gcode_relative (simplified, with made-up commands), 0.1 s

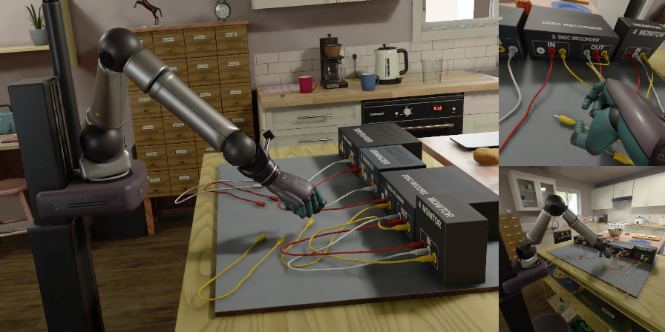R 580 -257 56, 20 37 -91, 88 -48 0, 11, tips 18 29 107, 18 65 108, 7 44 74, -10 40 66, -21 39 60. Base. Camera 419 -1499 547, 3 96 -28, 100 -5 -8

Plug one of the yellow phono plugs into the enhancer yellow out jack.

G91 G1 X0.6 Y1.2 Z-2.3 A0.0 B0.0 C0.0 S10.7
